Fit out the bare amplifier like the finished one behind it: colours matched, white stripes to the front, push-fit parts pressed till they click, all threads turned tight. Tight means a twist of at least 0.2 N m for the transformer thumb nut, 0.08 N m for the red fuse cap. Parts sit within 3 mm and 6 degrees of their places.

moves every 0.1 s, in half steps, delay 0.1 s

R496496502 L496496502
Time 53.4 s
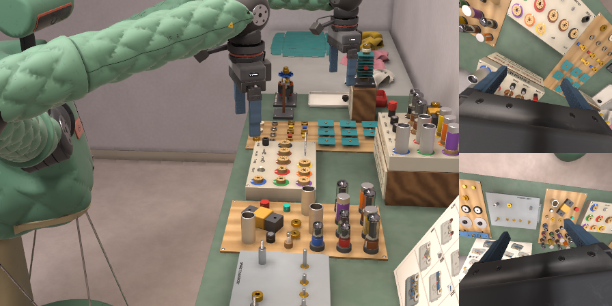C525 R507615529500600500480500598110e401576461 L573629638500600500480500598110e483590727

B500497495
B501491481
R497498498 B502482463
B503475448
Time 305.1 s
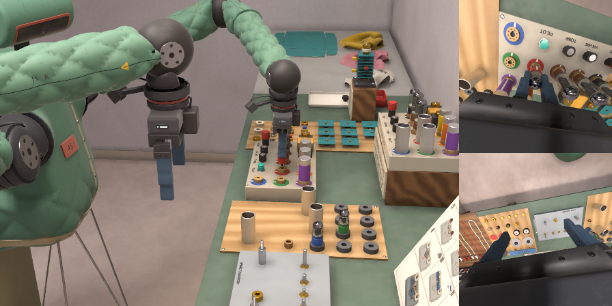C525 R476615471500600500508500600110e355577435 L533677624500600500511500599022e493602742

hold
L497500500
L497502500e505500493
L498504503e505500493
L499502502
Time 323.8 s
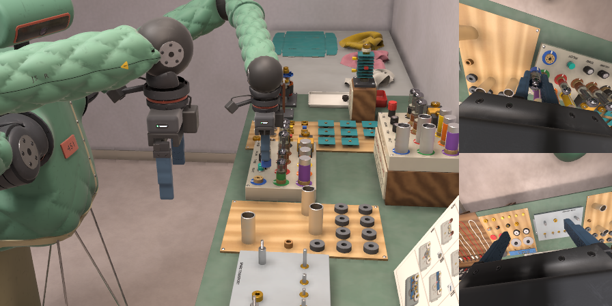C525 R475615471500600500508500600110e355576435 L518670606500600500504500600022e496594730

L487534525500490500500e500514514
L494526508
L498514503
hold
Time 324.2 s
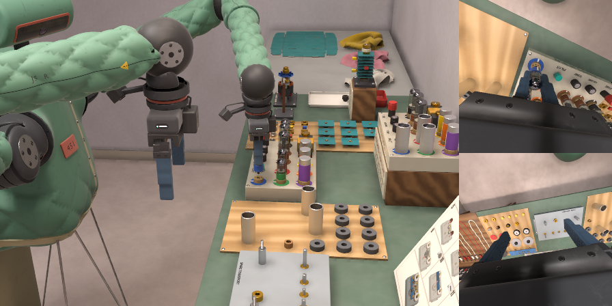C525 R476615471500600500508500600110e355576435 L516676611500600500497500600022e496595733

hold
hold
hold
L497500500
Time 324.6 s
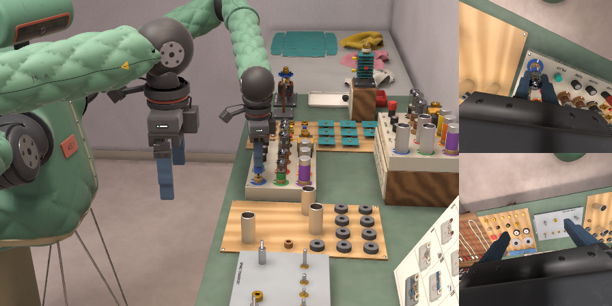C525 R475615471500600500508500600110e355576435 L516677611500600500497500600022e495596733

L497502500
L497504500
L498504503
L498506503
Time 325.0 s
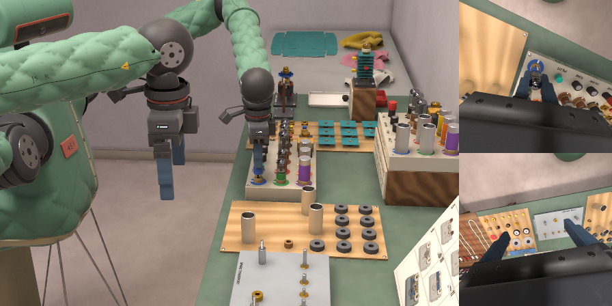C525 R476615471500600500508500600110e355576435 L516678611500600500498500600022e496596733

L499508502
L499512502
L499512502
L499508502
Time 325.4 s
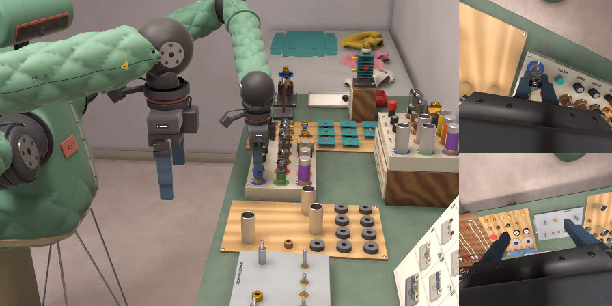C525 R476615471500600500508500600110e355576435 L516681611500600500497500600022e497598732

hold
hold
L499508502
L499518502
L499524502
